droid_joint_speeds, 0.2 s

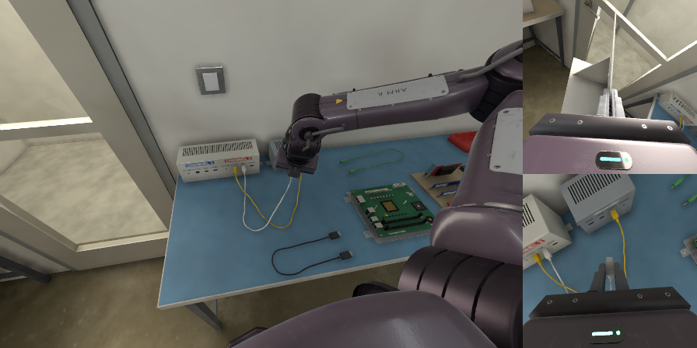R joints 131 55 -139 118 -66 -13 4, 500 -321 132, 38 -22 -90, -60 -79 -6, 15. L joints 88 110 -54 101 -72 14 -67, 438 570 378, 77 -3 -63, 25 -91 34, 3. Torso joints 737. Base. Head -25 46. Camera 127 -33 599, 63 -29 -72, -42 -91 0

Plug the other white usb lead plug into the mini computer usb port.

[-0.74, 0.74, 0.30, -0.32, 0.75, -0.70, -2.05, 1.00, 0.00, 0.01, -0.03, 0.01, 0.03, 0.00, 0.00, 1.00, 0.007, 0.000, 0.000, 0.00, 0.00, 0.00]
